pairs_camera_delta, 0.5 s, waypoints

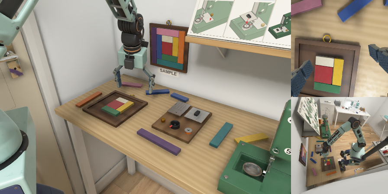R -45 -38 880, 1 74 67, 96 18 -22, 126. Base. Camera 1248, -3 -86 -51

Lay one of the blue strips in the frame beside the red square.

position x=+104 y=-26 z=+75 rotation rx=+12.8 ry=-14.5 rz=-15.2 | base forward=+0 left=+0 turn_left=+0.0
